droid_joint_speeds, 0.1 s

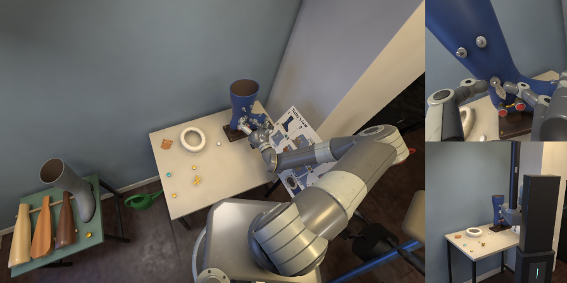R joints 51 86 30 114 -42 -81 114, 648 36 199, 89 45 0, 39 -78 -49, 27, tips 0 -27 158, 30 125 157, 0 24 160, -30 125 157. Torso joints 893. Base. Head 5 59. Camera 8 162 1006, 51 5 -86, 9 -100 0

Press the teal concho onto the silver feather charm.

[0.04, -0.28, -0.19, 0.29, -0.14, 0.14, 0.00, 0.81, 0.000, -0.013, 0.000, 0.000, 0.000, 0.000, 0.000, 0.021, 0.001, 0.000, 0.000, 0.000, 0.004, 0.000, 0.000, 0.00, 0.00, 0.00]
